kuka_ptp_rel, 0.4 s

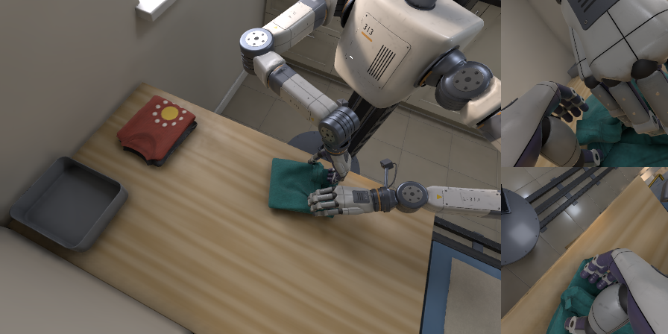R joints 81 -3 -87 92 90 -81 -35, 369 146 844, 23 -28 -93, -59 72 -36, 61, tips 15 9 125, 21 84 126, 4 85 126, -14 82 122, -28 84 110. L joints 53 88 -83 132 -11 -10 83, 452 234 844, 41 -30 -86, -69 51 -51, 58, tips 15 -10 124, 21 -83 126, 4 -83 125, -12 -81 122, -28 -83 111. Torso joints 596. Base. Camera 805 302 1551, -31 -34 -89, -82 56 7

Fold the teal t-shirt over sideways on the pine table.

R: PTP_REL {A1 0.16, A2 1.60, A3 0.42, A4 0.25, A5 2.92, A6 2.45, A7 -1.75}
R: GRIP(62.7)
R: SET_ring({ring_x -0.3, ring_y 1.5, ring_z -1.0})
R: SET_little({little_x -0.3, little_y 2.8, little_z -1.2})
L: PTP_REL {A1 8.02, A2 -0.44, A3 -3.41, A4 0.85, A5 37.93, A6 -4.71, A7 -34.56}
L: GRIP(63.2)
L: SET_thumb({thumb_x 0.4, thumb_y 0.1, thumb_z 0.2})
L: SET_ring({ring_x -0.8, ring_y -2.8, ring_z -0.6})
L: SET_little({little_x 0.3, little_y -1.4, little_z -0.5})
SET_torso({t1 1.2})
